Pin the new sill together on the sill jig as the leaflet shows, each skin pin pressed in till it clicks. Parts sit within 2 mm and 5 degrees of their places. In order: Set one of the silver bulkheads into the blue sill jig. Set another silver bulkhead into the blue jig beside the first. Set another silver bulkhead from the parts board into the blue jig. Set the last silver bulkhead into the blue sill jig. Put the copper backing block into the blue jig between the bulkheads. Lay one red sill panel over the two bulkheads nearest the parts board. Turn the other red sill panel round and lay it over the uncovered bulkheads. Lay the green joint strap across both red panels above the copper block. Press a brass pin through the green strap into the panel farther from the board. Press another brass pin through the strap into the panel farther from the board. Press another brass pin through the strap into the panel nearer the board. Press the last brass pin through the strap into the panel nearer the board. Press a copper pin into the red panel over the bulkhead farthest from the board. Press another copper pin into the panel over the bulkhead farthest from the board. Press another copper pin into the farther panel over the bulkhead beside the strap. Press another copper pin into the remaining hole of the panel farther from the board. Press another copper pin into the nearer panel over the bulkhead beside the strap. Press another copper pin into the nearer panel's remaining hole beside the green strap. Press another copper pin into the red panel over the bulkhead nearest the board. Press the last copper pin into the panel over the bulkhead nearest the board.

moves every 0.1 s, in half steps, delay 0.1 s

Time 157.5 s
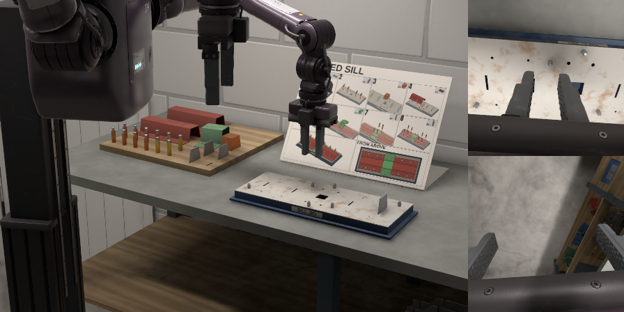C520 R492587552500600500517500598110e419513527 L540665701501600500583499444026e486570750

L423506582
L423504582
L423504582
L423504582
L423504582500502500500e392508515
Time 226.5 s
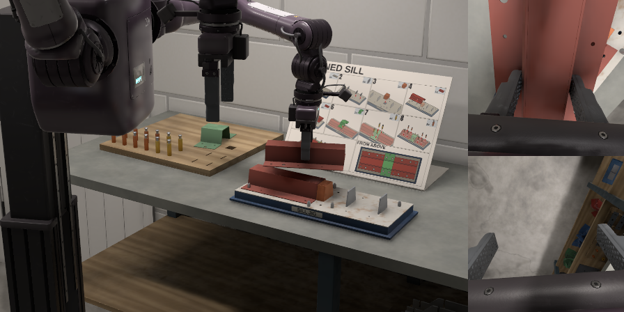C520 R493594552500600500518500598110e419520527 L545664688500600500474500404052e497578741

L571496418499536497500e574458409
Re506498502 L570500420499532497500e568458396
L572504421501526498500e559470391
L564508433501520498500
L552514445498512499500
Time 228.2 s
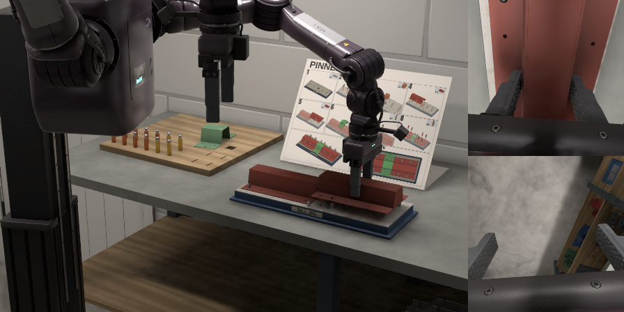C520 R492594552500600500517500598110e419520527 L570675663500600500445500416052e518575707

hold
L497494503
hold
hold
L499498502
L499502502
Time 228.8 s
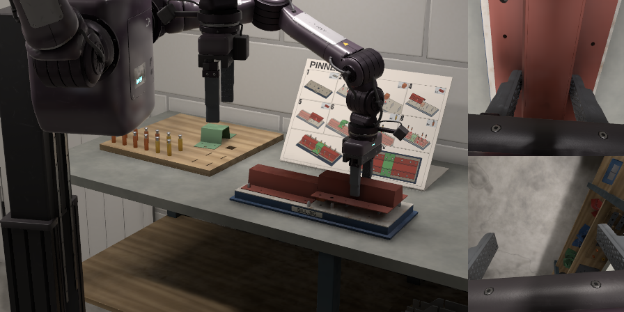C520 R492594552500600500517500598110e419520527 L570675664500600500445500416052e517575707

L499508502
L497512501
L496512501
L496510499
L497508501
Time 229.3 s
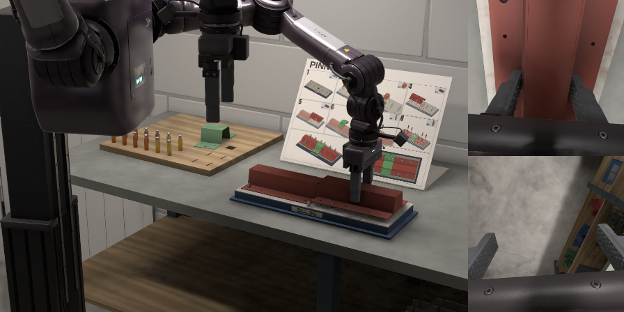C520 R492594552500600500517500598110e419520527 L570679664500600500445500416052e518577706

L497506501
hold
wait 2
L497498501500500500526
hold
hold
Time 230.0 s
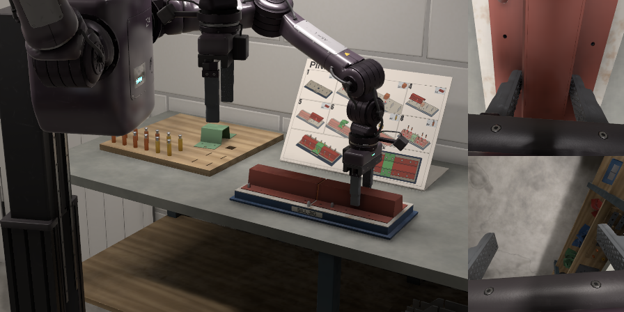C520 R492594552500600500517500598110e419520527 L570681664500600500445500416052e518578706

hold
hold
hold
hold
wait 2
L497476501
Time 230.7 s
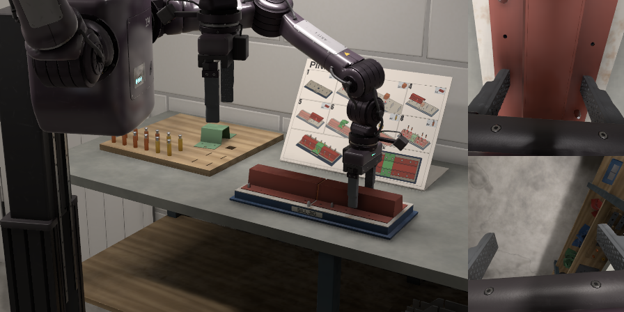C520 R492594552500600500517500598110e419520527 L570681664500600500445500416078e518578706

L494454504500500500504
L486450517
L474458536
L461470561500498500500
L448482582
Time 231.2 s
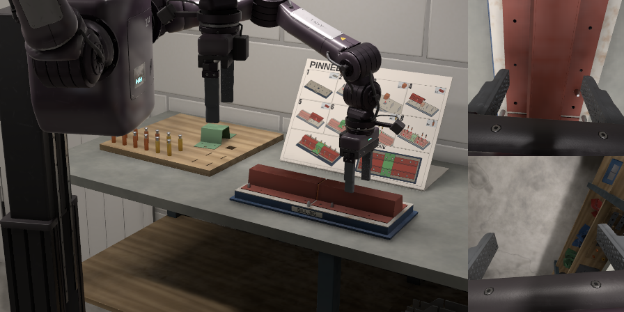C520 R492594552500600500517500598110e419520527 L567670669500600500445500416082e514572717

L439490589
L438494591500498500500e448492582
L438498591500496500500e440492579
L439498589
L439498589499496502500
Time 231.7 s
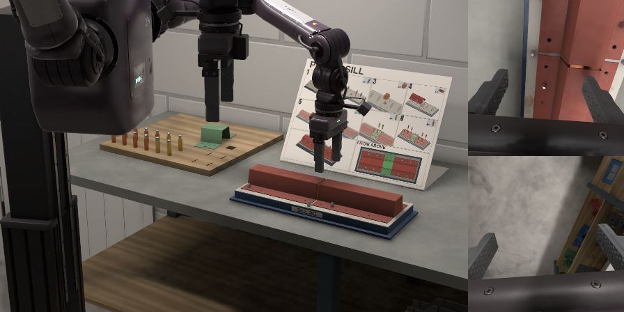C520 R492594552500600500517500598110e419520527 L550669694501600500447500415082e497570741

L439500589
L439500589500496500500
L438498591502496501500
L439498589502496501500
L439498589500496500500
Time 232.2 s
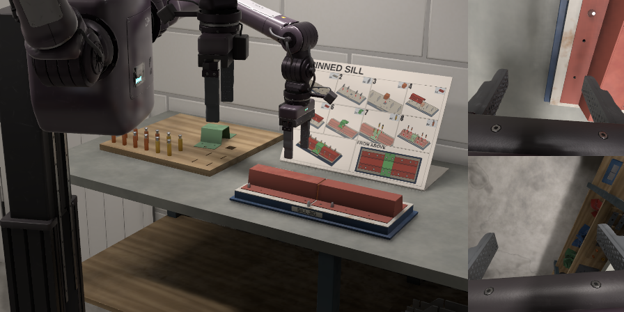C520 R492594552500600500517500598110e420520527 L533668719500600500450500413082e472575757

L439498589500496500500
L439498589500496500500
L440498588502496501500
L438500587502496501500e424502507
L440500588500496500500e429480504
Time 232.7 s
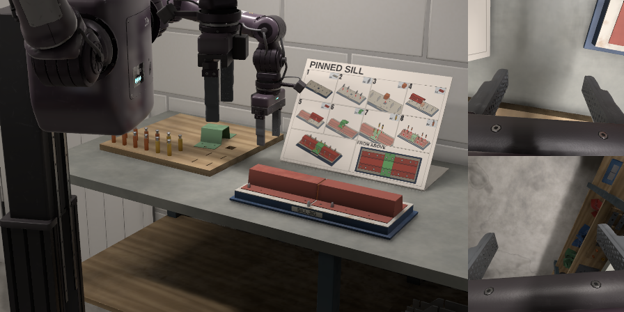C520 R492594552500600500517500598110e420520527 L516669743500600500454500411082e446581762

L439498589500496500500e437472500
Re501498503 L439496589502496501500e447466495
L439498589502496501500e456456494
L439498589e465460493
L442498588500496500500
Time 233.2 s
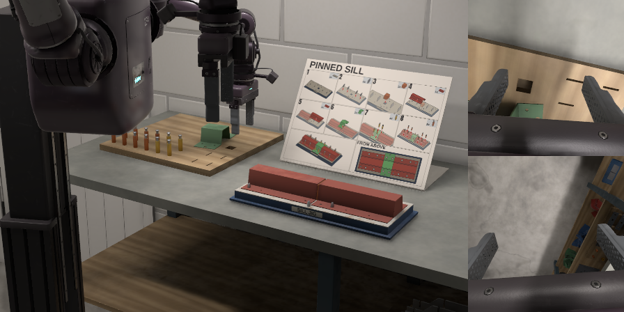C520 R492594552500600500517500598110e420519527 L499669769500600500457500410082e431571760

L442502586
L442506580
L454510565
L465512550
L477516530
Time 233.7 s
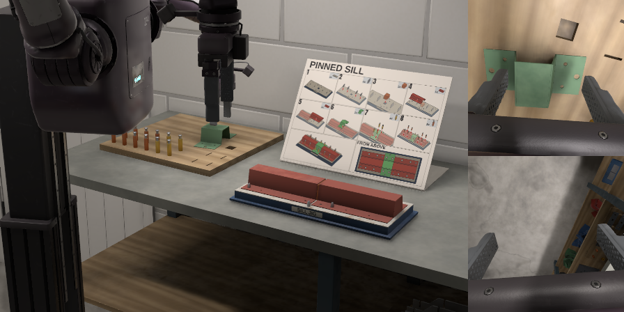C520 R492594552500600500517500598110e420519527 L485671790500600499458499409082e427567759

L486516517
L492508506
L496500501503498499500
hold
L499498497500500500500
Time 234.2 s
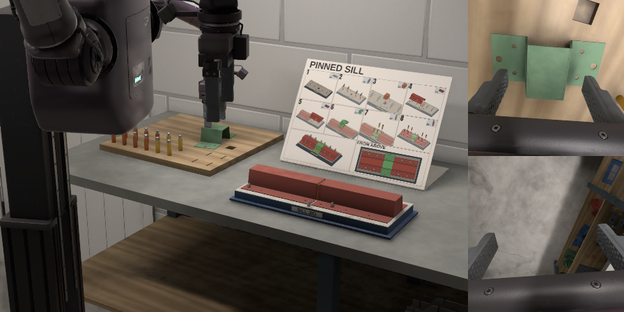C520 R492594552500600500517500598110e420519527 L482673794500600500459500409082e427568759

hold
hold
hold
L496498499
L497498497
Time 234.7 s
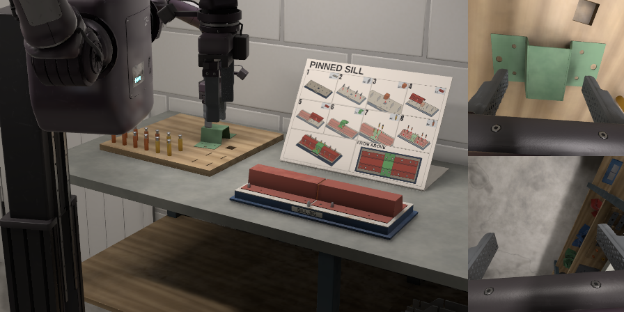C520 R492594552500600500517500598110e420519527 L483673794500600500459500409082e427568759

L497498495
hold
hold
hold
L498512499e506508502
L498526499e510512503
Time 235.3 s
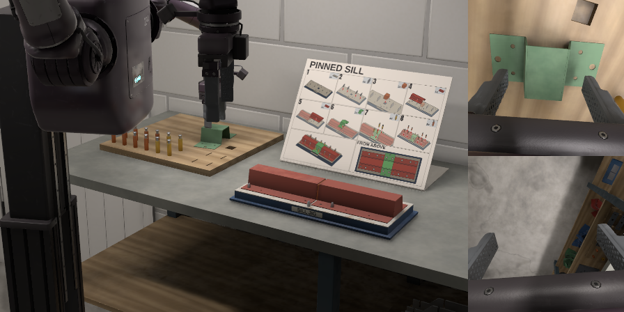C520 R492594552500600500517500598110e420520527 L483674793500600500459500409082e427568759

L498536499e513514504
L499538497e513510504
L499528497e511508504
L496514499
L499506497
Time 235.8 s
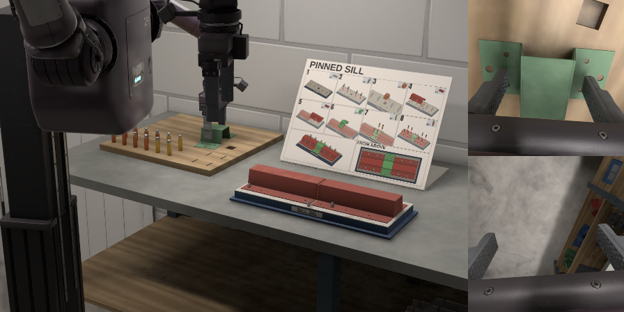C520 R492593552500600500517500598110e420519527 L483683793500600500459500409082e430571760

hold
hold
L498498499500500500460
L496498499500500500460
L496498499500500500460
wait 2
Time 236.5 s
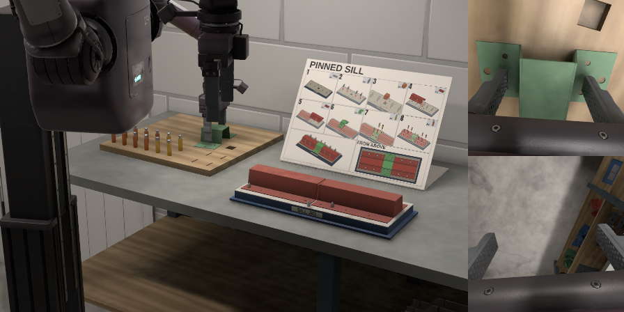C520 R492594552500600500517500598110e420519527 L482684793500600500459500409080e431571760

L498498499500500500460
L498498499500500500460
L498498499500500500490
L498496499500500500490
L499496497500500500490
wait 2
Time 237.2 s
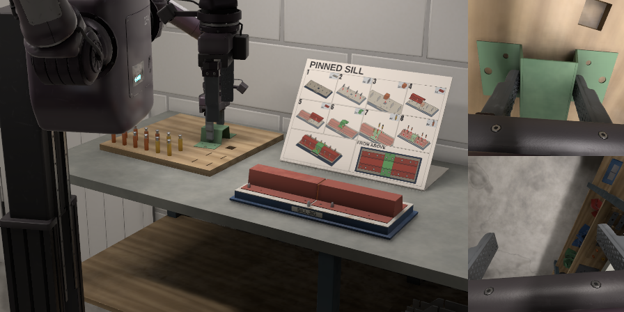C520 R492594553500600500517500598110e420519527 L483683793500600500459500409057e431571760

hold
hold
L498498499
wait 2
L497482497
L501468492
L508464469
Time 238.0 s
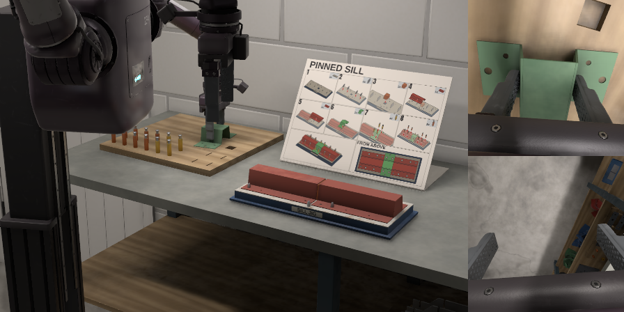C520 R492594553500600500517500598110e420519527 L483681793499600500459500409057e429570760

L519464443
L531468420501502498500e489502496
L537474405e496506499
L539478399500504500500e508510502
L542482398
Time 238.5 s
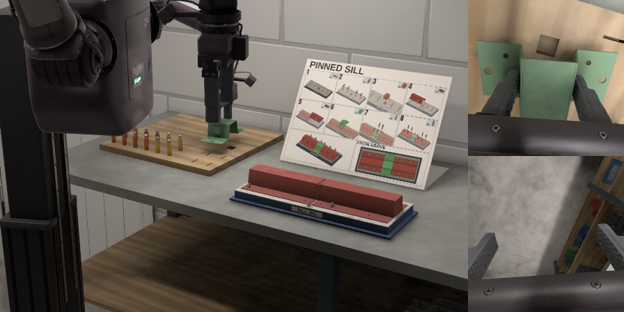C520 R492594552500600500518500598110e420520527 L491674774500600501458501409057e427570759

L544484399500504500500
L546484399500504500500
L546486399500504500500
L545486401498504499500
L549484402498506499500
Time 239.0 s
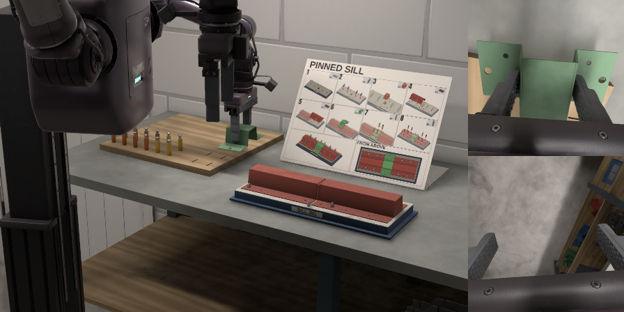C520 R492594552500600500517500598110e420520527 L504670746500600501454501411057e440573762

L551484403500506500500
L551484403500506500500
L553484404
L555484404500504500500
L555484404500506500500
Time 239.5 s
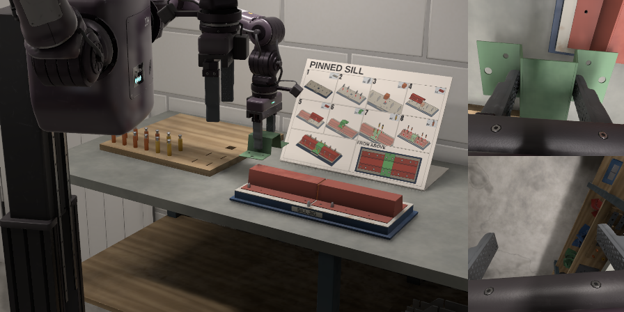C520 R492594552500600500517500598110e420520527 L519666720500600500450500413057e465578759

L556484405e604510460
L556486407500504500500e603500450
L558486407e599488442
Re504500499 L558490407498504499500e594476432
Re506500500 L560496412e588466424
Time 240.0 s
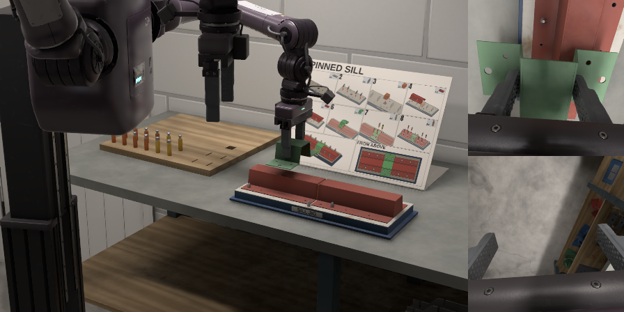C520 R492594552500600500518500598110e419520527 L536664694499600500447500415057e493576745

L557504417e577464420
L543520438501502498500e558478431
L527534463e537500451
Re506496500 L509540484e522514471
L501536498
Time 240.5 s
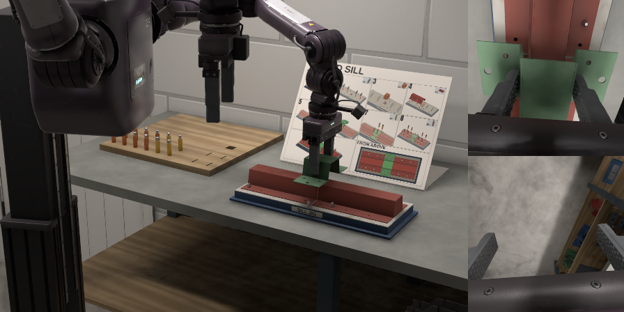C520 R492594552500600500518500598110e419520527 L549670677499600501445500416057e507573730

L497526501
L495518503
L497506501
L498500499
hold
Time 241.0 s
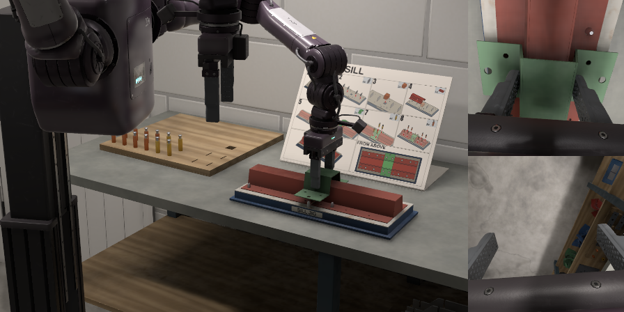C520 R492594552500600500517500598110e419520527 L549675677500600500445500416057e507575729

hold
hold
hold
L499496502
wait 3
L497500501
L497504501
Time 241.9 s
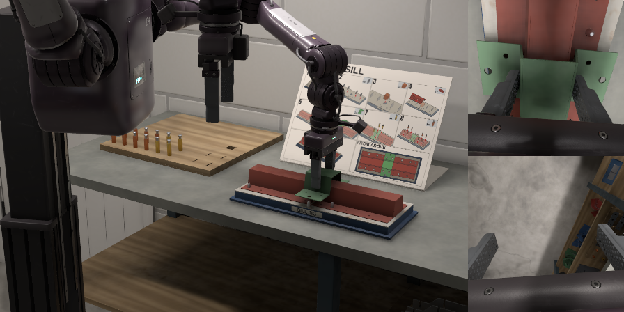C520 R492594552500600500517500598110e419520527 L549675677500600500445500416057e507575729

L497508501
L497510501
L497512501
L498512499
L498510499
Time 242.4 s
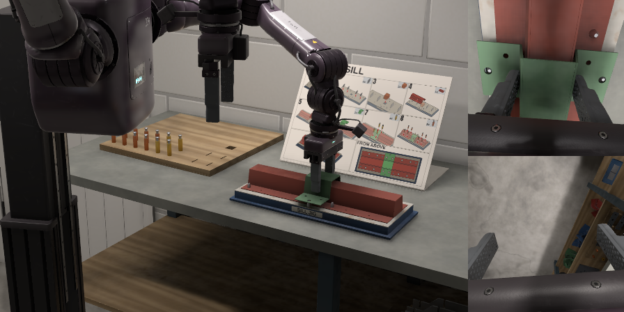C520 R492594552500600500517500598110e419520527 L549679678500600500445500416057e507577729

L497508501
hold
hold
L497500501500500500525
hold
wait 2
